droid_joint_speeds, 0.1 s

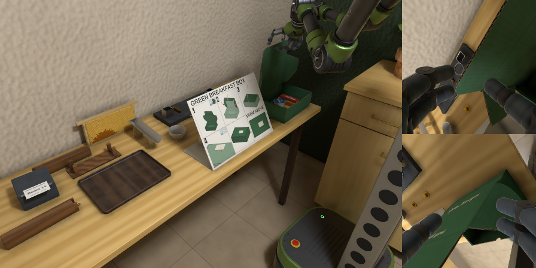R joints 24 34 58 67 -91 101, 669 -304 292, 8 46 -88, -47 -76 -44, 56, tips 0 -37 145, 12 36 147, -12 36 146. L joints -36 20 98 3 -102 61, 595 -69 359, 72 12 -68, -58 -44 -69, 30, tips 0 24 145, 12 -23 146, -12 -23 147. Torso joints 838. Base. Camera -236 1117 794, 63 -54 -56, -65 -76 0

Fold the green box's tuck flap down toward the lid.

[0.00, 0.00, 0.00, 0.00, 0.00, 0.00, 0.55, 0.000, 0.000, 0.000, 0.000, 0.000, 0.000, 0.000, 0.000, 0.000, -0.15, 0.13, -0.31, -0.40, 0.04, -0.52, 0.76, 0.000, 0.000, 0.000, 0.000, 0.000, 0.000, 0.000, 0.000, 0.000, 0.000, 0.000, 0.000, 0.00]
